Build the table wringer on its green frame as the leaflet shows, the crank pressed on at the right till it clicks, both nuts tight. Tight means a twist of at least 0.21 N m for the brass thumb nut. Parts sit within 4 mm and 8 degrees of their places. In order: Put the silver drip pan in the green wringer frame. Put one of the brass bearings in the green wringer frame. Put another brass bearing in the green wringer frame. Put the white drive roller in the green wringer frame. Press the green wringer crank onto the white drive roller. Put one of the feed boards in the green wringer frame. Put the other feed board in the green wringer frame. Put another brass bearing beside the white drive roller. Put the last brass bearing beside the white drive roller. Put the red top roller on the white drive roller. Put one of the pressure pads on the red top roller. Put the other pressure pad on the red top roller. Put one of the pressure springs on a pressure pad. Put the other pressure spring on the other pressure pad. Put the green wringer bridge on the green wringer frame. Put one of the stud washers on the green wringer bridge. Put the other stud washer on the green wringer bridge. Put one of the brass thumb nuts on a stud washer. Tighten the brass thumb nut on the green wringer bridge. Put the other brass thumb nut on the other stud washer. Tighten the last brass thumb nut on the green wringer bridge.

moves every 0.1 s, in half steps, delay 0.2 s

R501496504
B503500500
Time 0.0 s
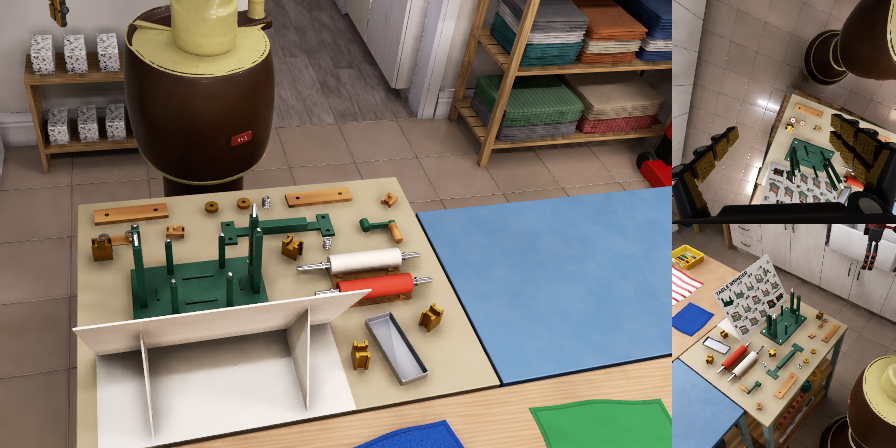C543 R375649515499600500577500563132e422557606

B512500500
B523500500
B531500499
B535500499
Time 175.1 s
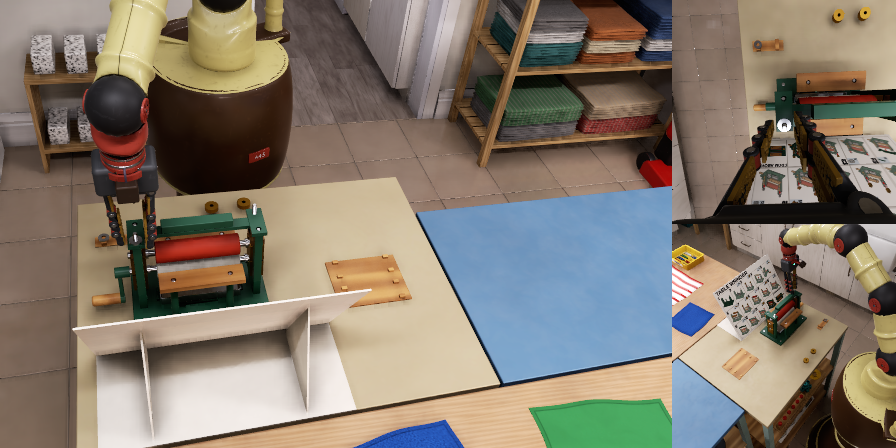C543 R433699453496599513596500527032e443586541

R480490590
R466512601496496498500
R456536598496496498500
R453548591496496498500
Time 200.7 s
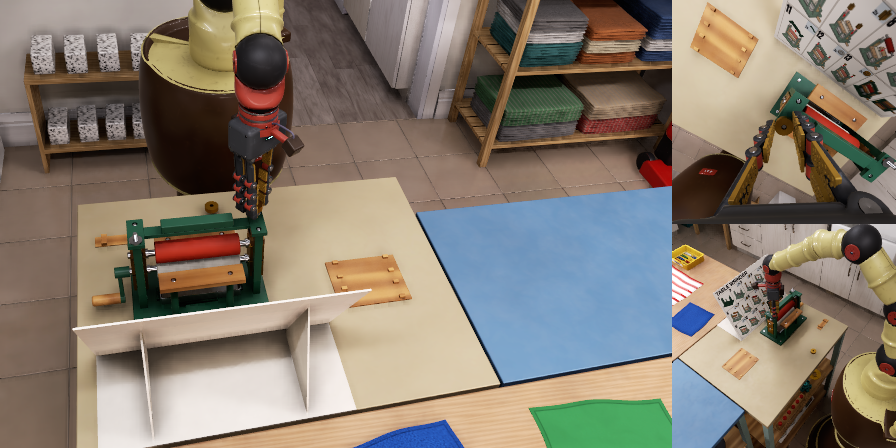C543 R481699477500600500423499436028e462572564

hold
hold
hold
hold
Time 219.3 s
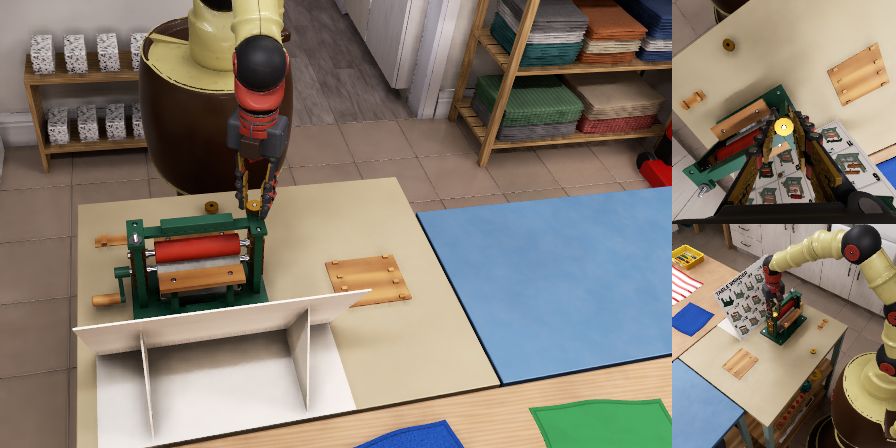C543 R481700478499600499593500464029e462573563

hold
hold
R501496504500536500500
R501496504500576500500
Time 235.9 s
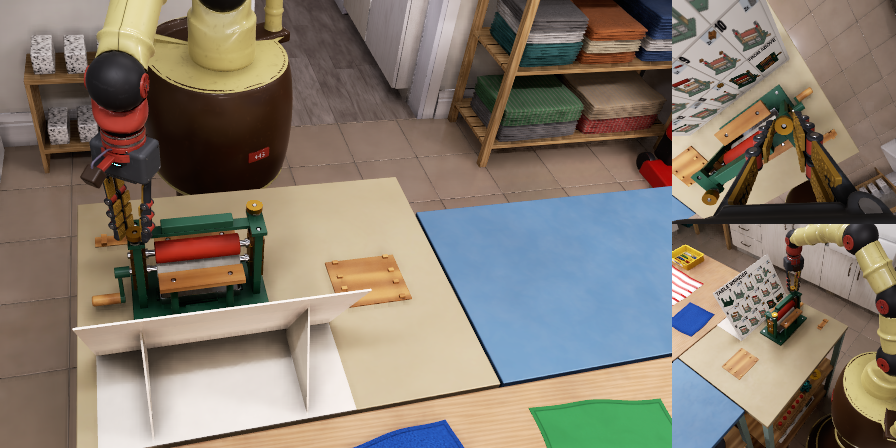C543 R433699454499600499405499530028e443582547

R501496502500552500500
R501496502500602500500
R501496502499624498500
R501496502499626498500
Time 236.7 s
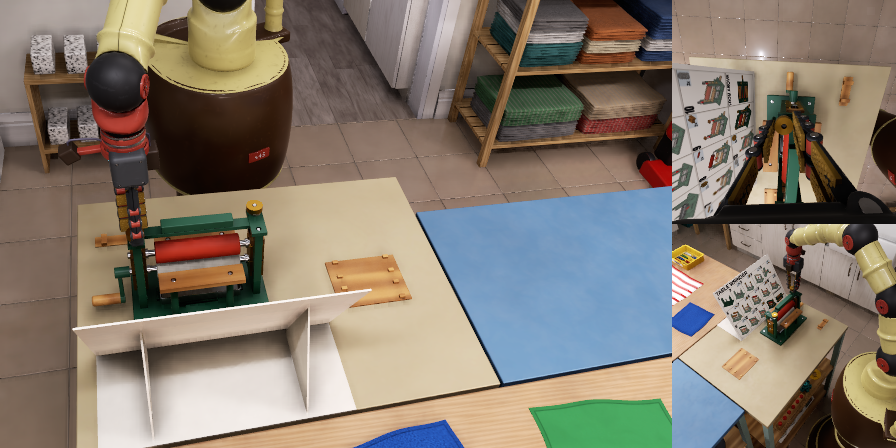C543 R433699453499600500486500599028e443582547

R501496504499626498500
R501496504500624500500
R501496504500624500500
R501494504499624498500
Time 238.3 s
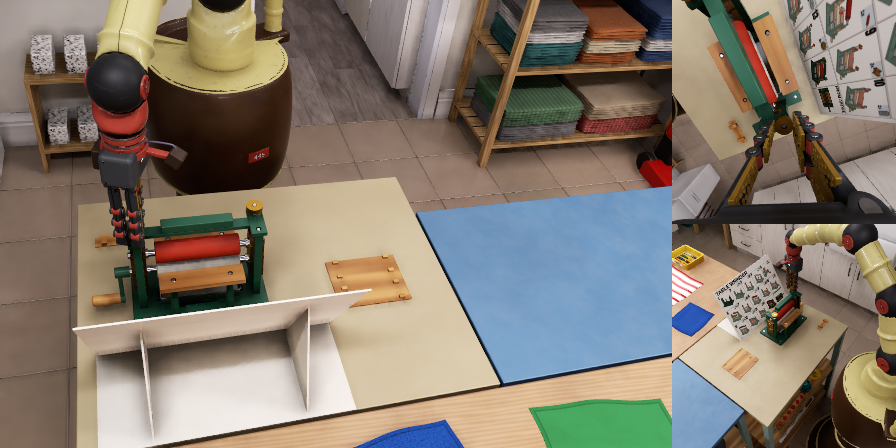C543 R433699453499600500470500405028e443582547

R504494502497626500509
R504494502497616500500
R504494502497574500500
hold
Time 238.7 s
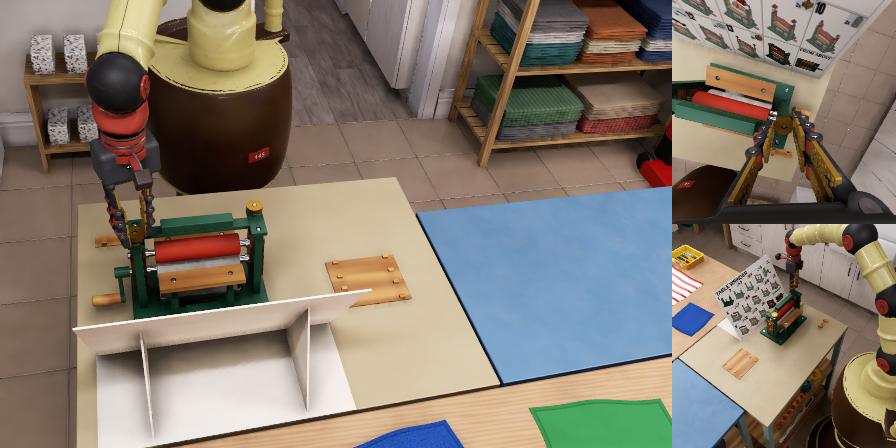C543 R433699453499600500407499464030e443582547

R498496504499504498500
hold
R498496504500500500500
R500496503
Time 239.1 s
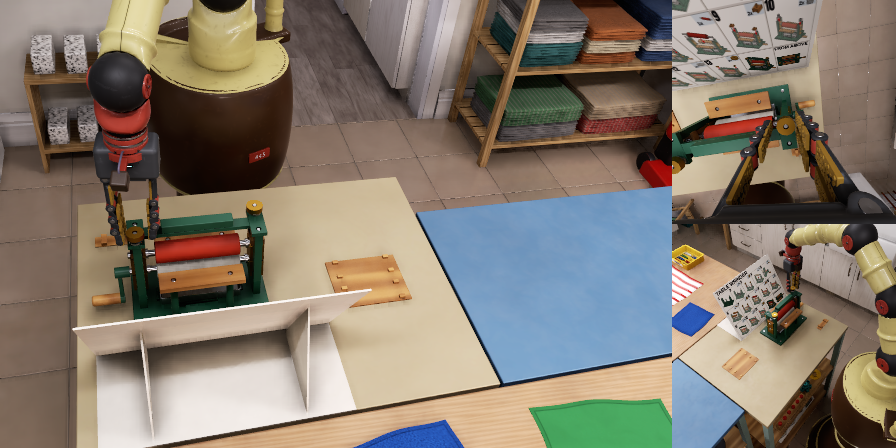C543 R433699453499600499401499485037e443582547

hold
hold
hold
R501496504500450500500
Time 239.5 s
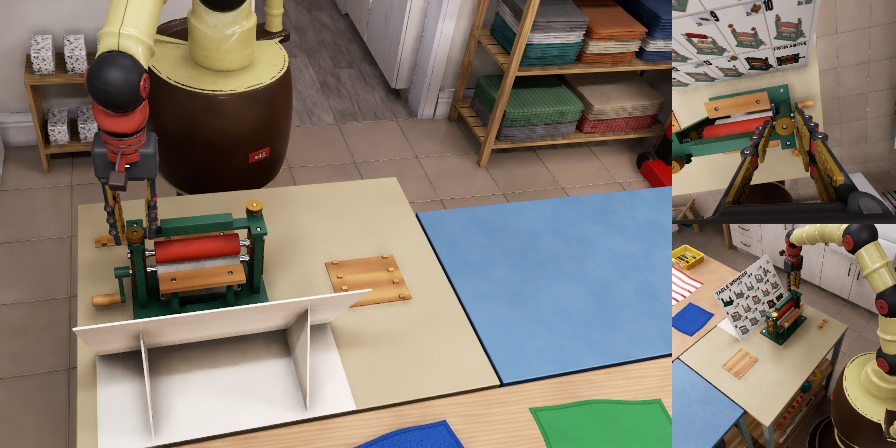C543 R433699453499600499401499485037e443582547

R501496504500400500500
R500498503500378500500
R500498503500376500500
R500496503500376500500
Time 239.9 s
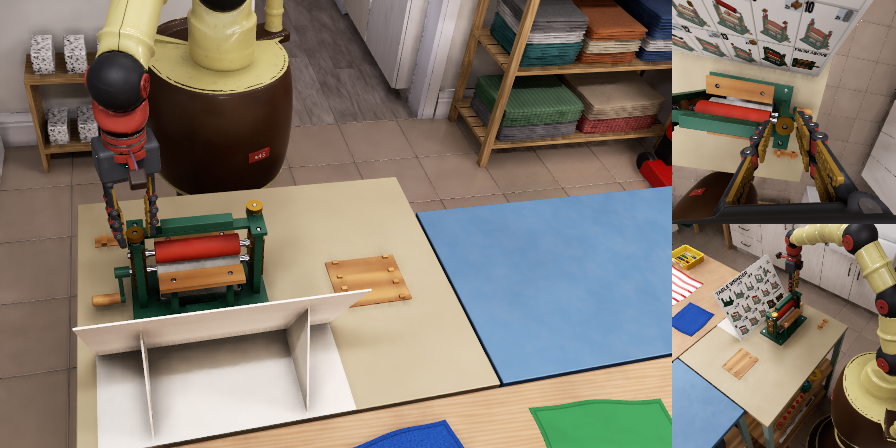C543 R433699453499600499424499435037e443582547

R500496503500376500500
R501496504500376500500
R501496504500376500500
R500496503500376500500
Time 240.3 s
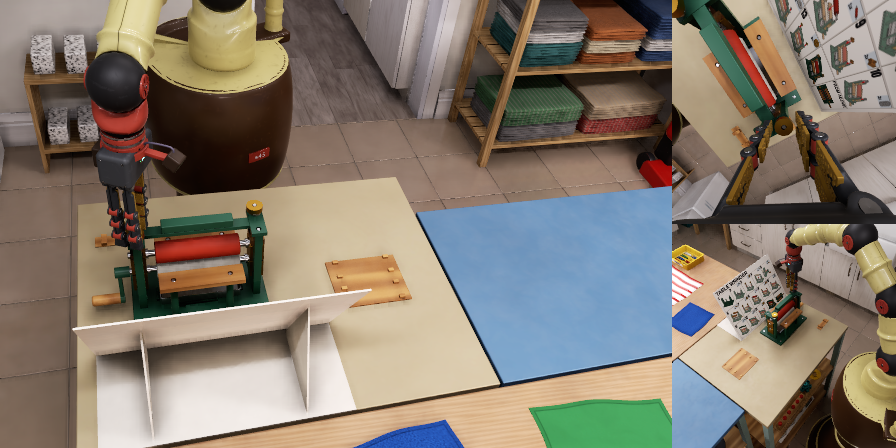C543 R433699453499600500503500400037e442582547

R500496503498376501500
R500498503498376501500
R501498504501376502500
R500496503501376502500
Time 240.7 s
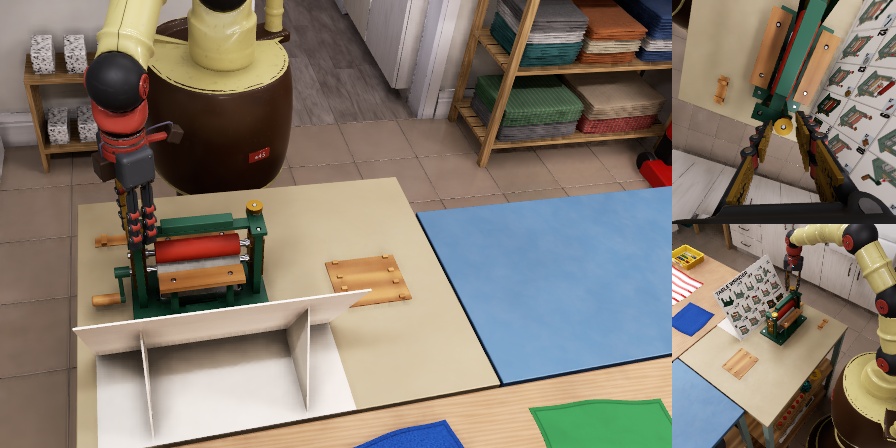C543 R433699453499600499580500440037e443582548

R501496502500376500500
R500496503500376500500
R501496504500376500500
R501496504500376500500
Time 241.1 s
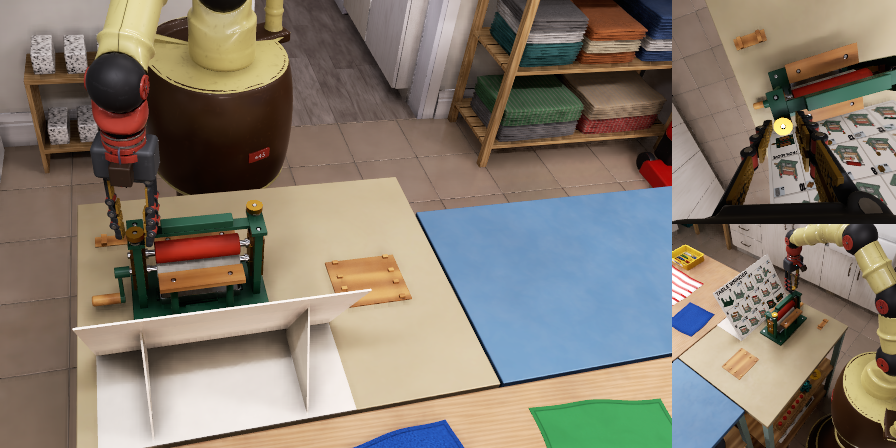C543 R433699453499600499597501525037e443582547

R500496503498376501500
R500496503498376501500
R500496503501376502500
R501496504501376502500
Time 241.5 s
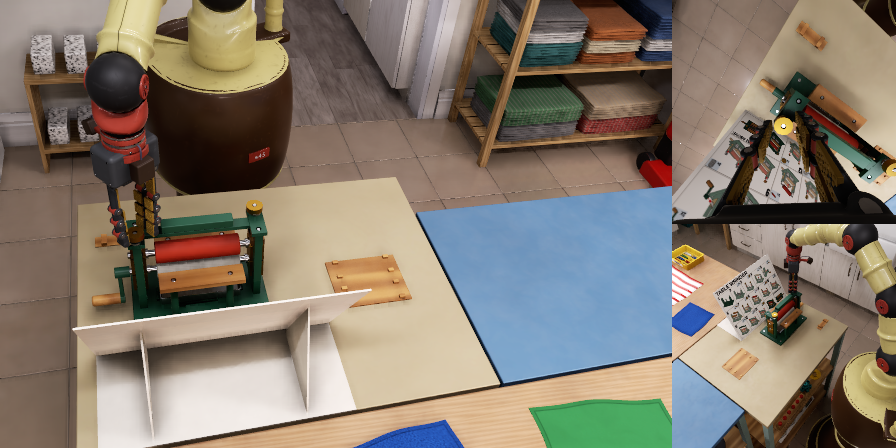C543 R433699453499600499541501591037e442582547

R501496502500374500500
R501496504500374500500
R500496503500376500477
R501496504500376500500
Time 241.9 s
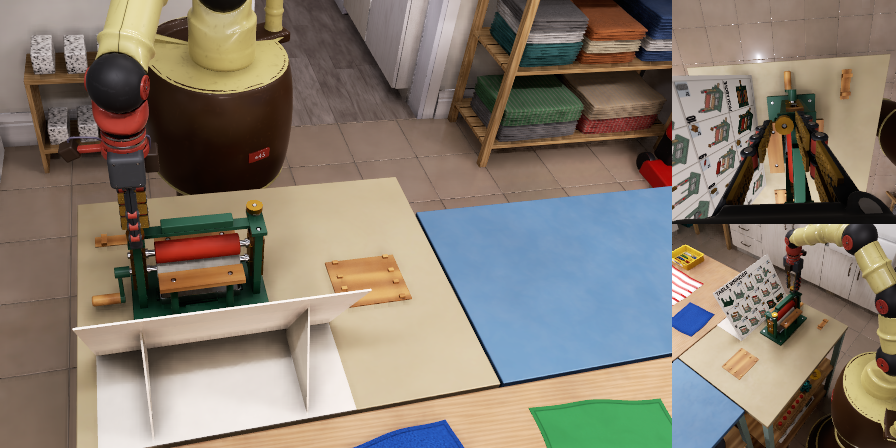C543 R433699453499600500454500589037e443582547

R501496504500384500500
R501496504498426501500
R500496503500472500500
hold
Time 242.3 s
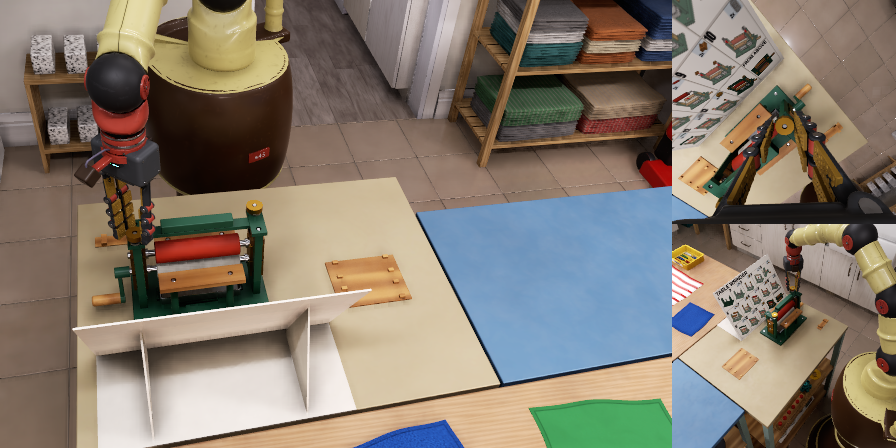C543 R433699453499600499405499533029e443582547

hold
hold
hold
R501496502497550500500
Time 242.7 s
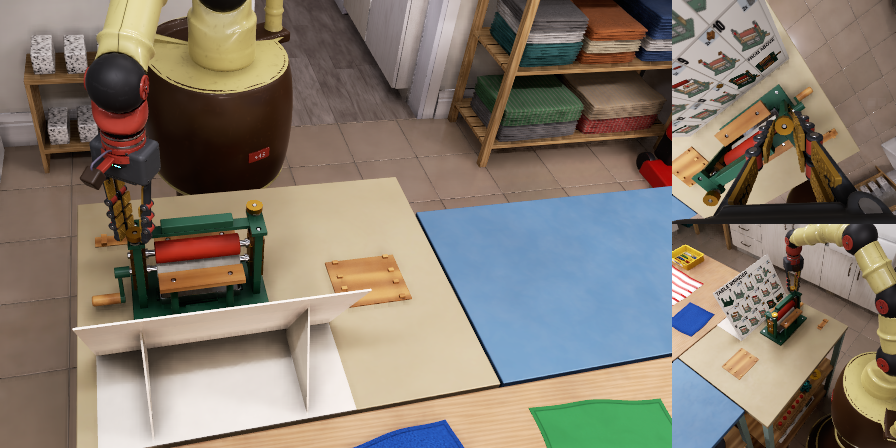C543 R433699453499600500405499531028e443582547

R501496502497600500500
R501496502499624498500
R501496502499624498500
R502496503499624498500
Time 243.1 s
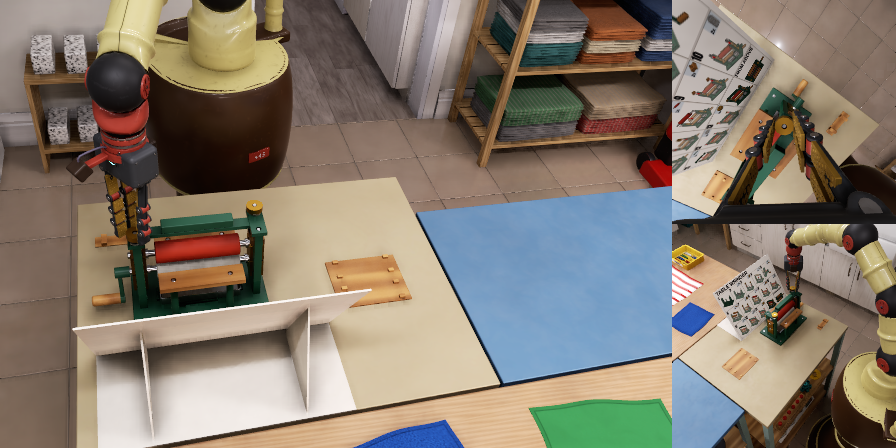C543 R433699453499600500436500577028e443582547

R501496504499624498500
R501496504499624498500
R501496504499624498500
R501496504499626498500
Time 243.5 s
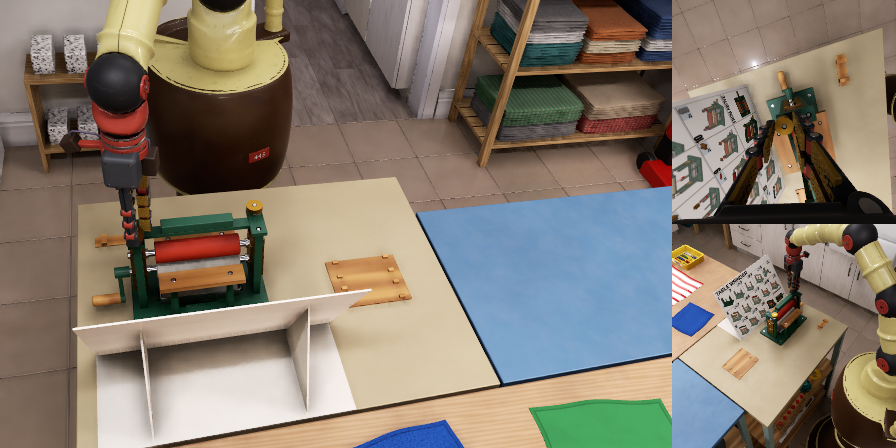C543 R433699453499600500520500598028e443582547

R501496504499626498500
R502496503500624500500
R504496505500624500500
R504496505500624500500
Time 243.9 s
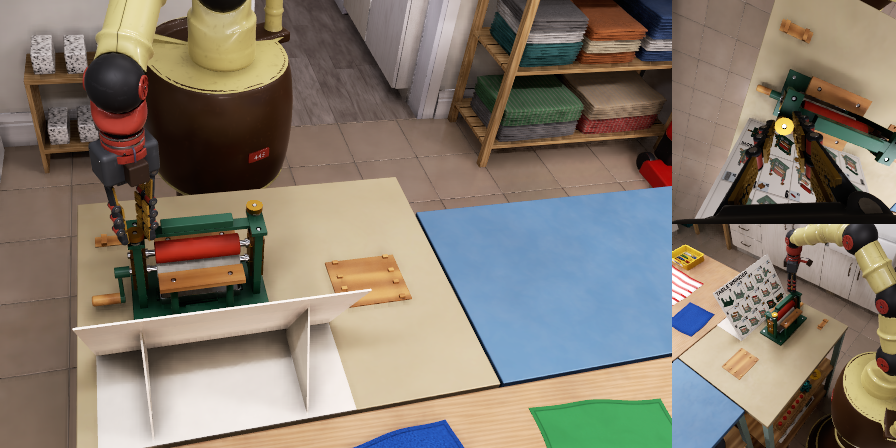C543 R433699453499600500589501545028e443582547

R504496505497624500500
R504494505497624500500
R504494505499624498500
R504494505500624497500
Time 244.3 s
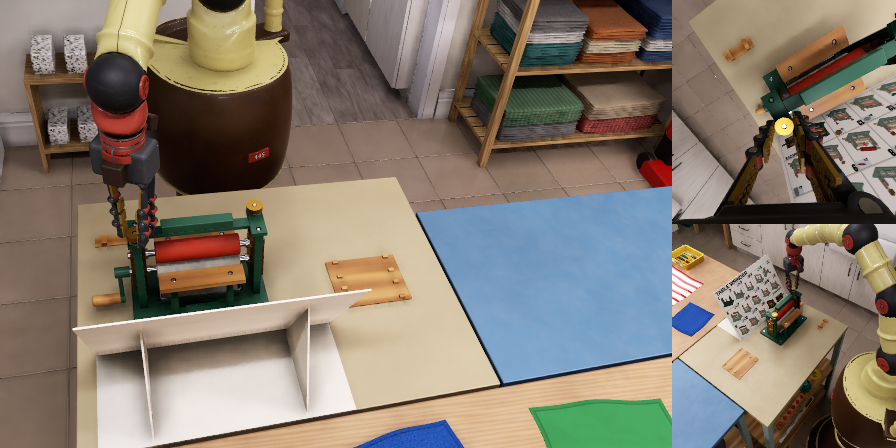C543 R433699453499600499591501459028e443582548

R502494503499626498500
R504494502499626498500
R504494502499624498500
R504494502499624498500
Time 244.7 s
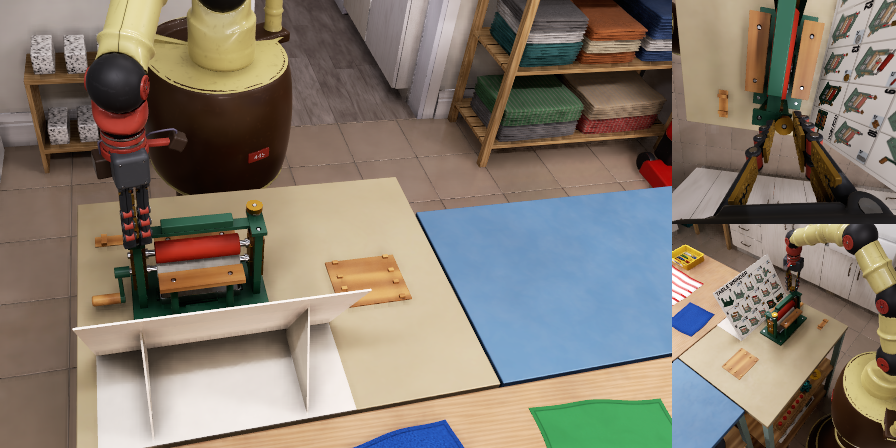C543 R433700453499600500524500403028e443582547

R504494502499624498500
R504494502497624500500
R504494502497624500514
R504494502497624500509
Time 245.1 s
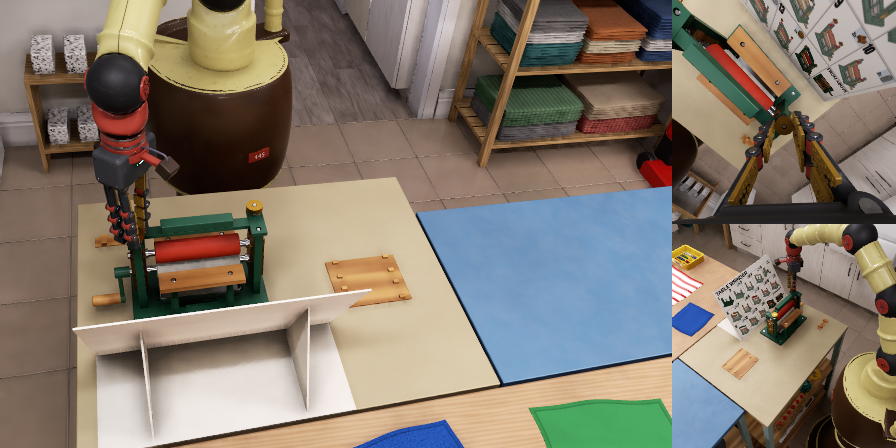C543 R433700453499600500440499420028e443582547

R502494503497616500500
R501494502497576500500
hold
hold
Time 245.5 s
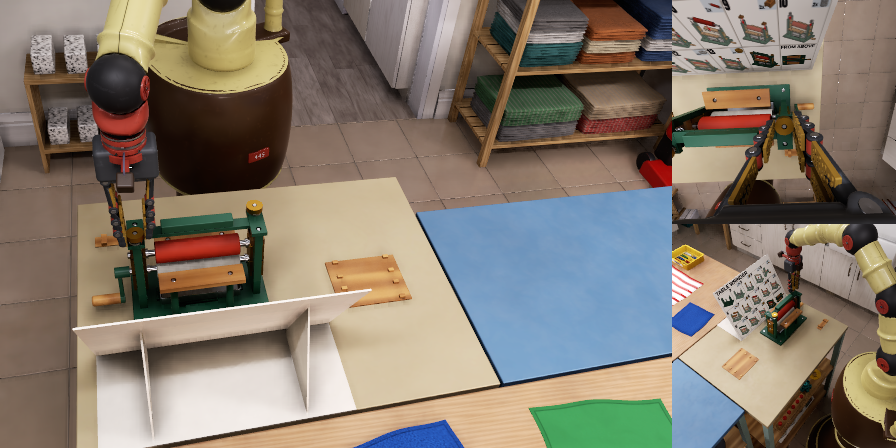C543 R433699453499600500401499484032e443582547

hold
hold
hold
hold
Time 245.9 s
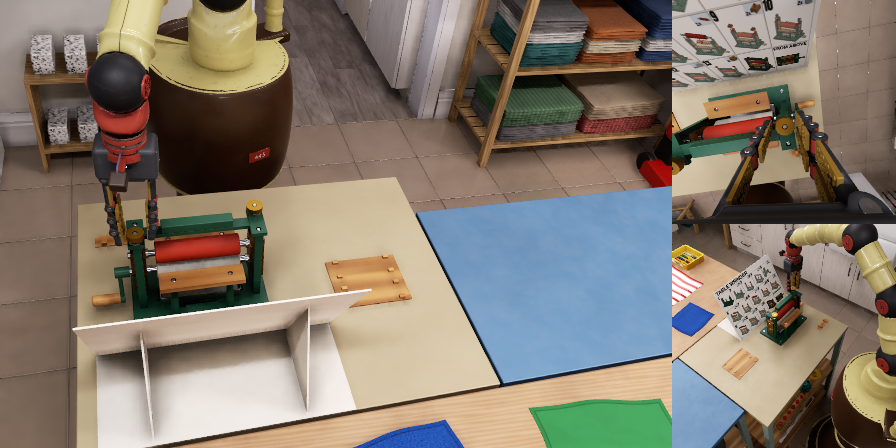C543 R433699453499600499401499486037e443582547

R502496503500452500500
R501496504500402500500
R501496504500376500500
R500496503500376500500
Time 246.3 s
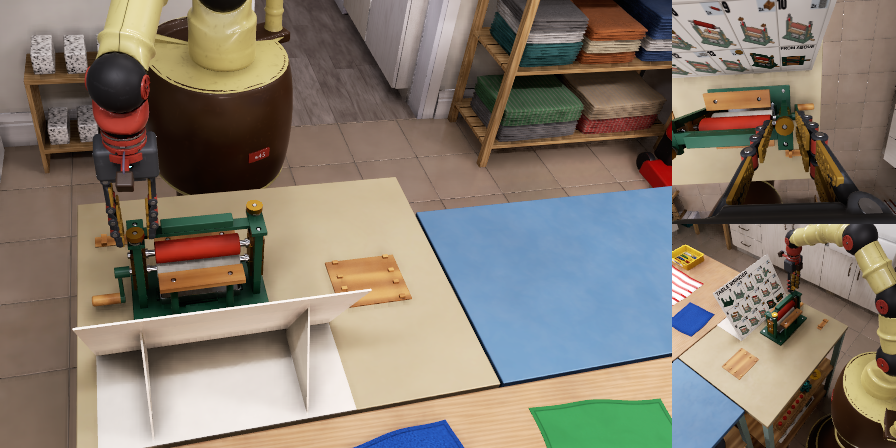C543 R433699453499600499411499454037e443582547

R500496503500376500500
R500496503500376500500
R501498504501376502500
R501498504501376502500
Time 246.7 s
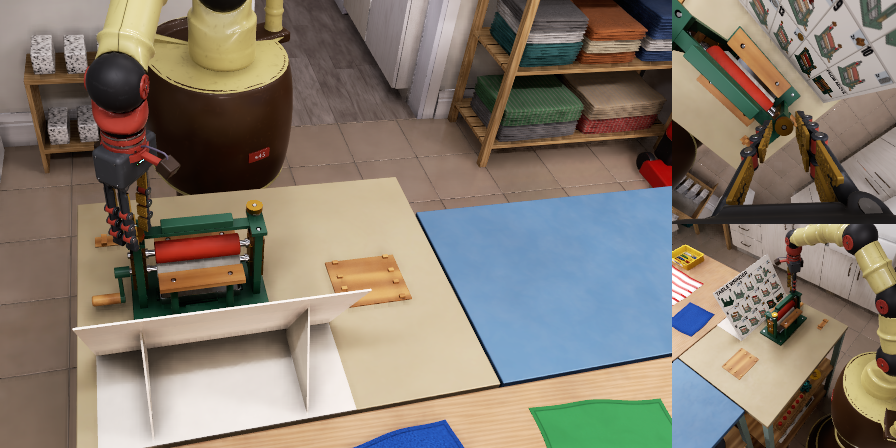C543 R433699453500600499481499402037e442582547

R500496503500374500500
R500496503500374500500
R500496503500376500500
R501496504500376500500
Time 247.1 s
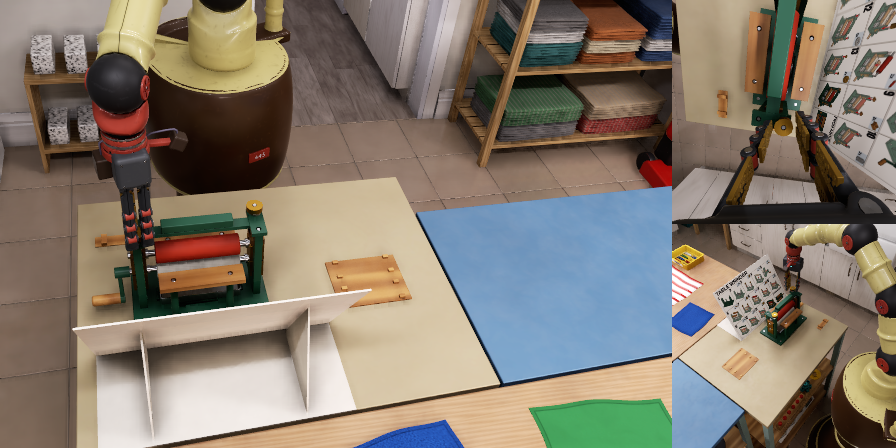C543 R433700453499600499565500424037e443582547

R500496503500376500500
R500496503500376500500
R500496503498376501500
R501496504498376501500
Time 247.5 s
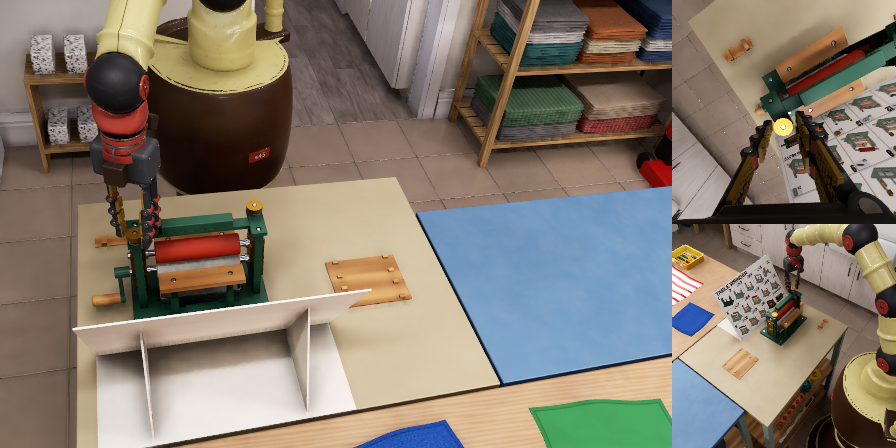C543 R433700453500600500600500503037e442582547

R501496504501376502500
R501496502501376502500
R501496502500376500500
R501498504500376500500
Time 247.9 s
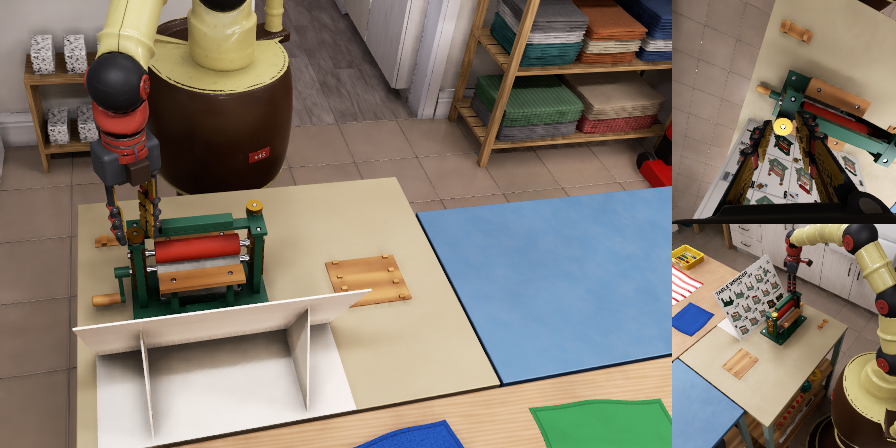C543 R433699453499600500560501580037e443582547

R499496506500376500500
R500496503498376501500
R500496503498376501500
R501496504500376500477
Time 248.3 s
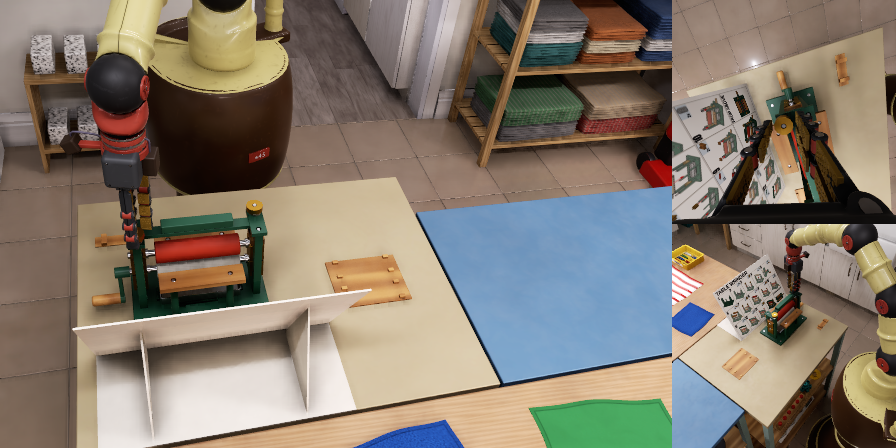C543 R433700453499600499475500597037e443582547

R501496502500376500500
R501496502500384500500
R500496503500424500500
hold
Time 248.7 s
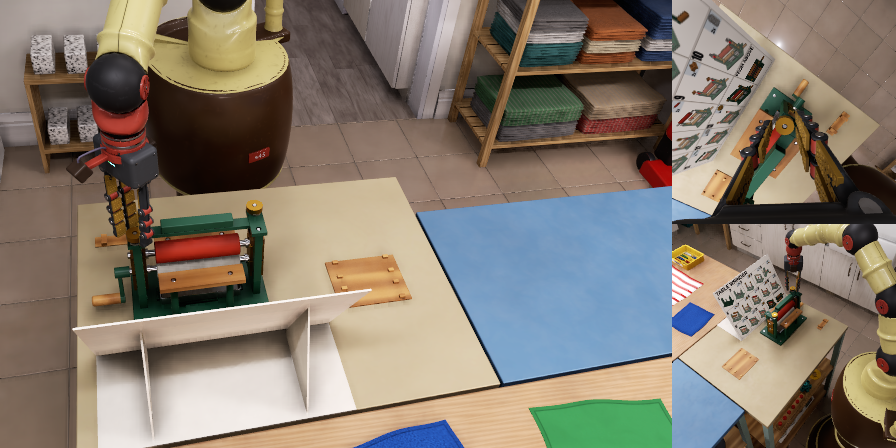C543 R433700453499600499410500543035e443582547

hold
hold
hold
hold
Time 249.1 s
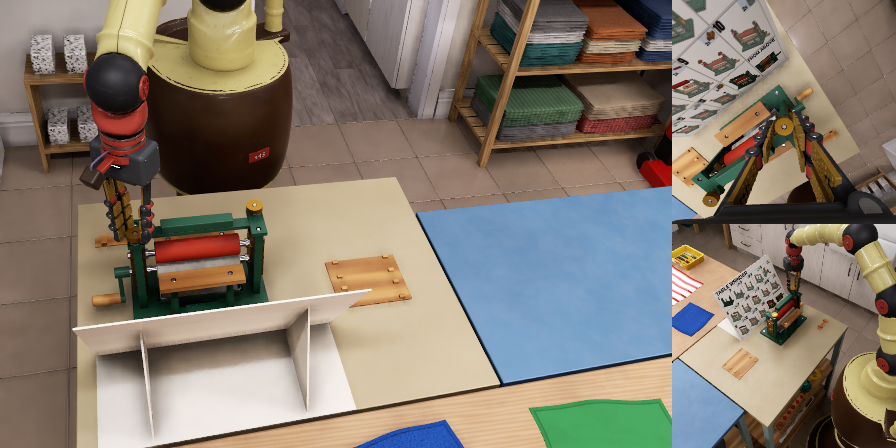C543 R433700453499600500405500531028e442582547

R502496503498550501500
R502496503498598501500
R502496503500622500500
R502496503499626498500
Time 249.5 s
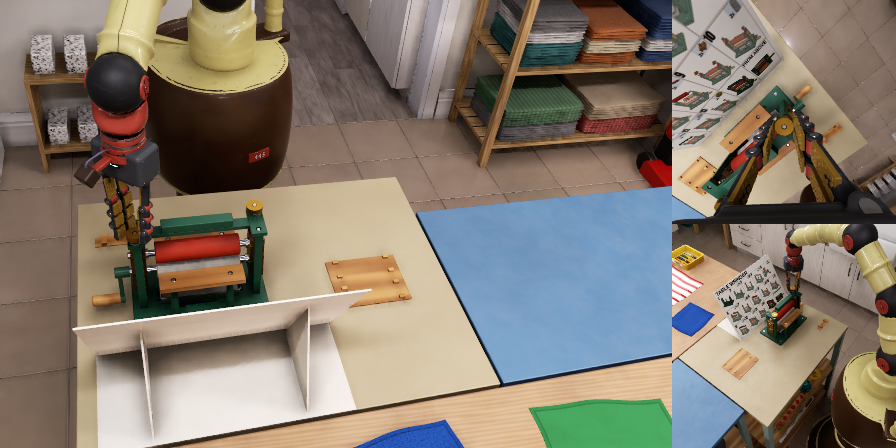C543 R433700453499600499420500560028e443582547

R502496503499626498500
R502496503499626498500
R502496503499626498500
R502496503499626498500
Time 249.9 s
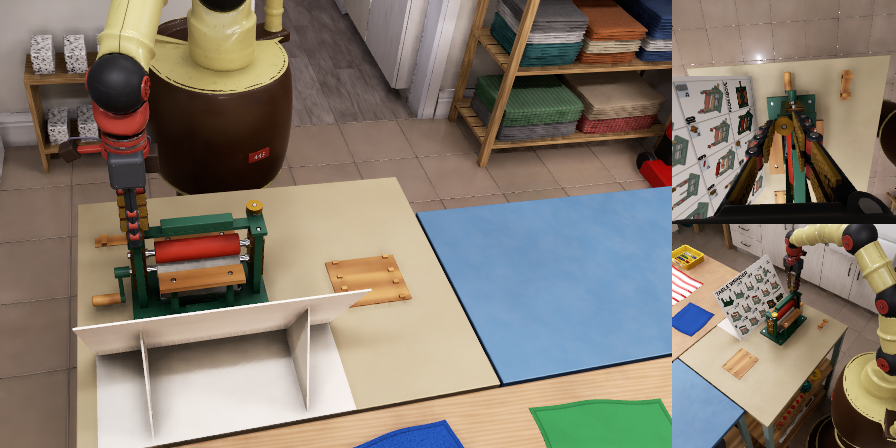C543 R433700453499600500497500600028e443582547

R502496503499626498500
R502494503497626500500
R502494503497626500500
R502494503497626500500
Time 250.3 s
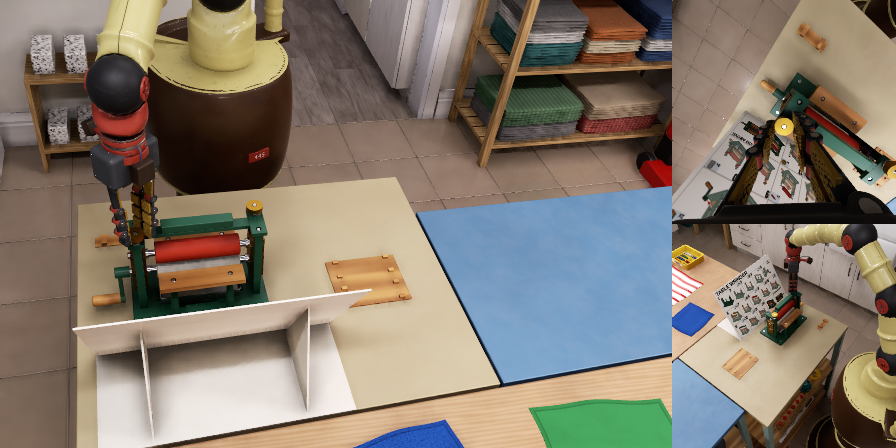C543 R433700453499600500576501565028e443583547

R502494503499628498500
R502494503499628498500
R502494503497626500500
R502494503497626500500
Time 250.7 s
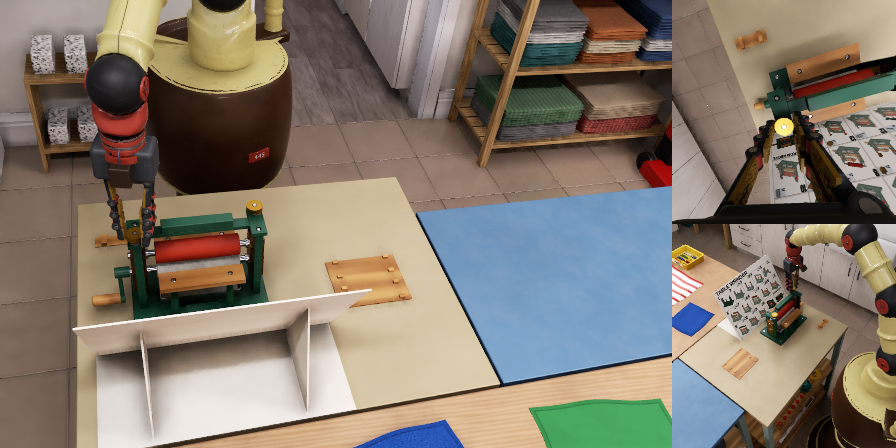C543 R433700453499600500598501481028e443583547

R502494503499626498500
R502494503499626498500
R502494503499626498500
R502494503497626500500
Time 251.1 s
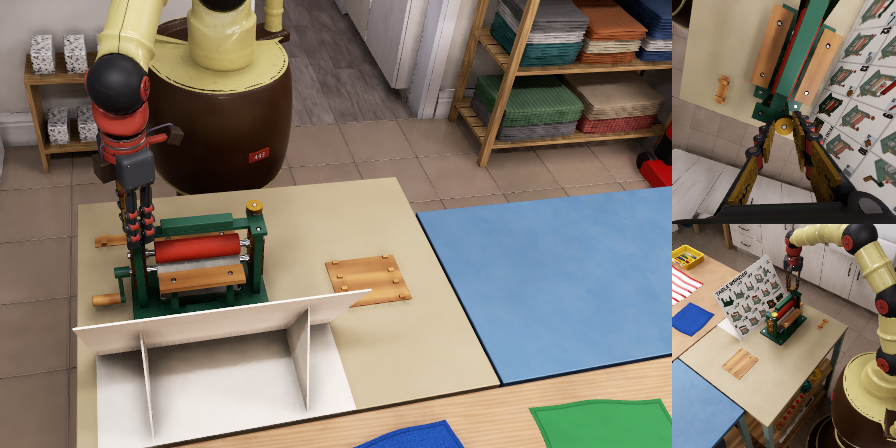C543 R433700453499600500546501411028e443582547

R502494503497626500500
R502494503497626500500
R502494503497626500500
R502494503497626500514
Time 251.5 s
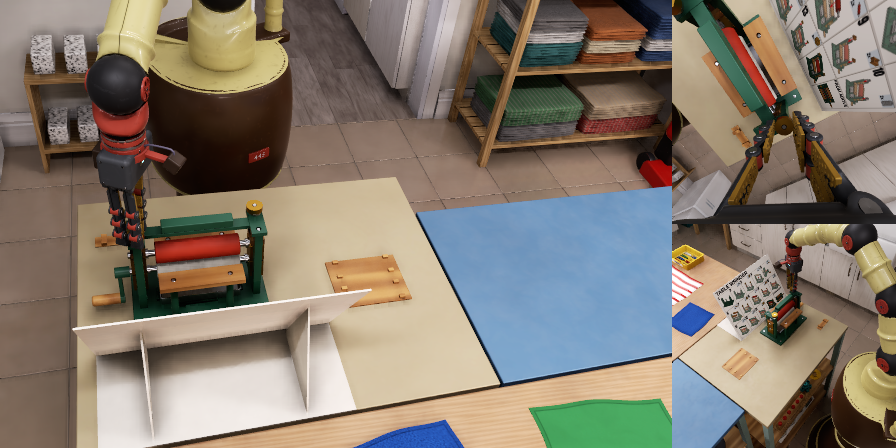C543 R433700453499600500460500408028e443583547

R502494503497626500509
R502494503497618500500
R502494503497576500500
R501494504500532500500
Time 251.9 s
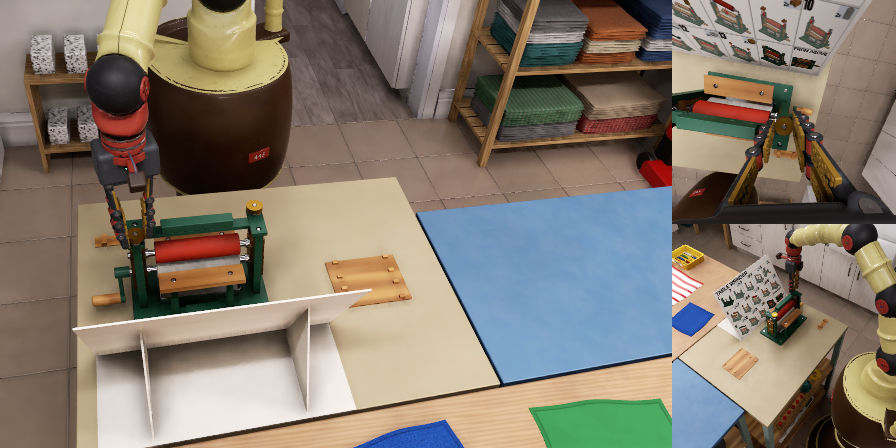C543 R433700453499600500404499473030e443582547

R500496503500506500500
hold
hold
hold
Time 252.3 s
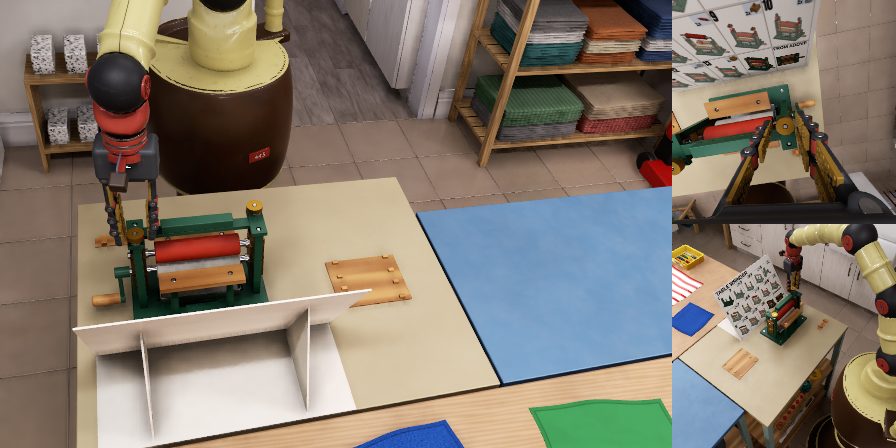C543 R433700453499600500401499486037e443582547

hold
R501496504500450500500
R500496503500400500500
R500496503500378500500
R500496503500376500500
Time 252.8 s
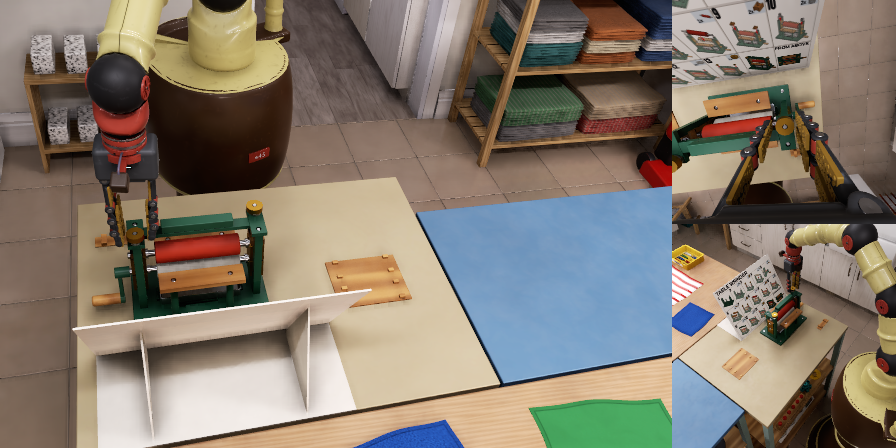C543 R433700453499600500407499463037e443582547

R501496504500376500500
R501496504500376500500
R500498503500376500500
R500498503500376500500
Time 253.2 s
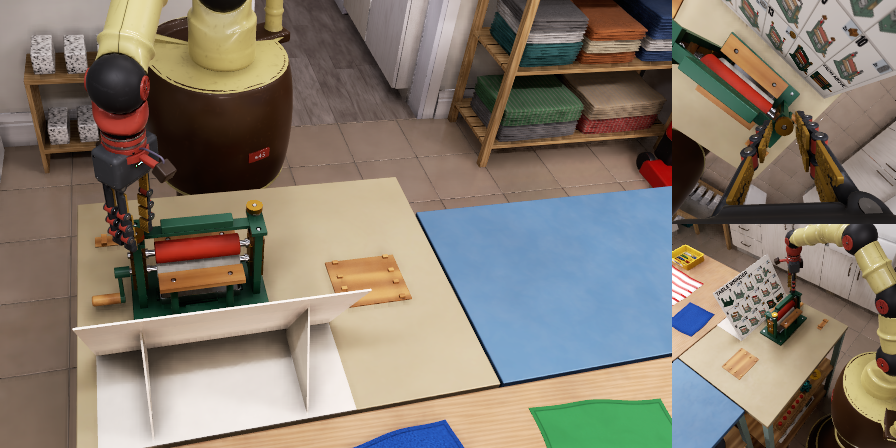C543 R433700453499600499470499405037e443582547

R500496503500376500500
R500496503498376501500
R500496503498376501500
R501496504501374502500
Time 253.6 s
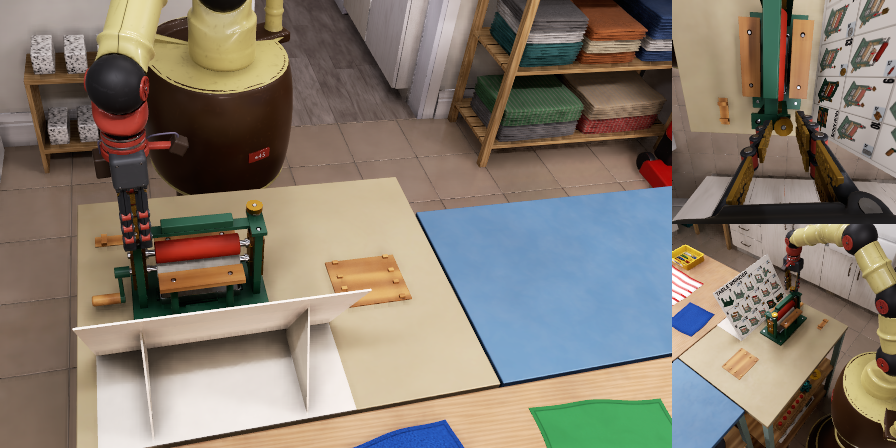C543 R433700453500600499556500417037e442582547

R501496504501374502500
R500498503500376500500
R500498503500376500500
R500496503500376500500
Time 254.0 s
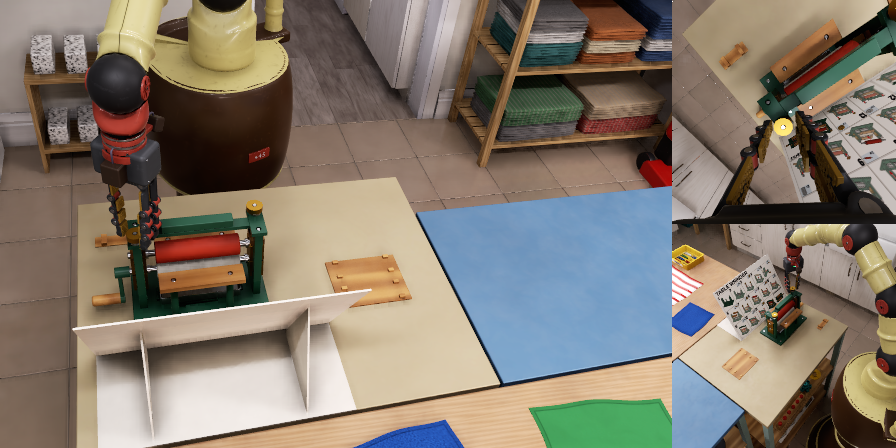C543 R433700453499600499600501492037e443582547

R501494504500376500500
R501496504498376501500
R500496503498376501500
R500496503501376502500
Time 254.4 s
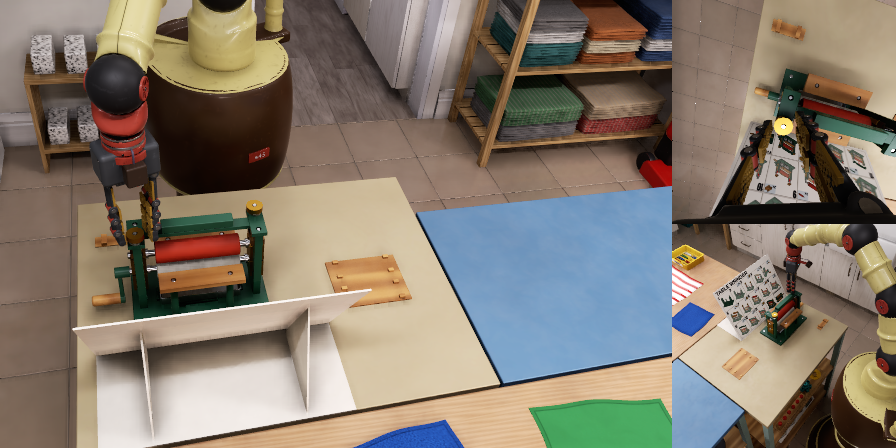C543 R433700453500600500569500573037e442582547

R501496502501376502500
R502498503500376500500
R501496504500376500500
R498494504500376500477
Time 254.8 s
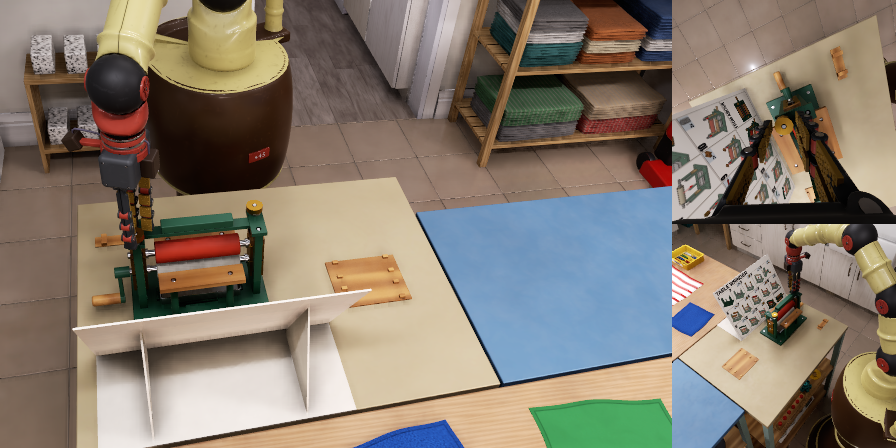C543 R433700453499600500486500599037e443583547

R500496503498376501500
R500496503500384500500
R501496504500424500500
hold
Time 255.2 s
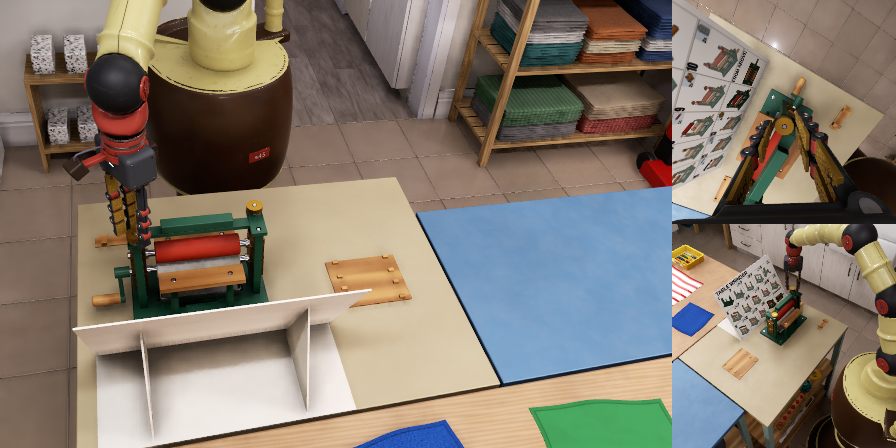C543 R433700453499600499414500551036e443582547

hold
hold
hold
hold
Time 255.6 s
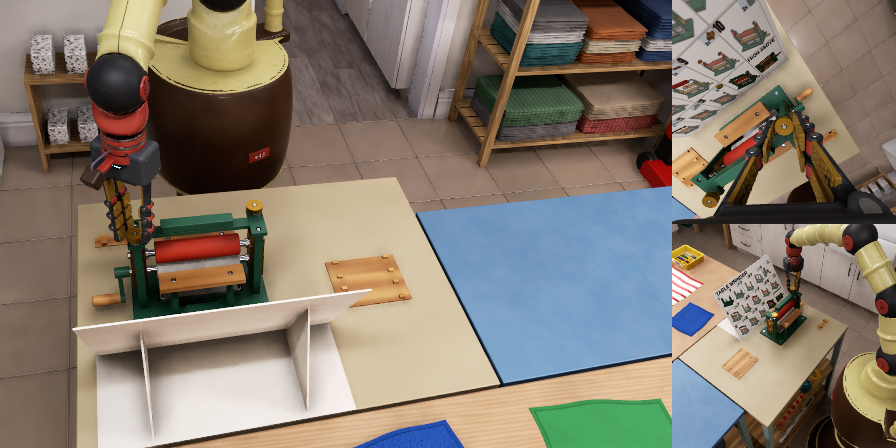C543 R433700453499600499405499531028e443582547

R502496503500550500500
R502496503500600500500
R502496503499622498500
R502496503499624498500
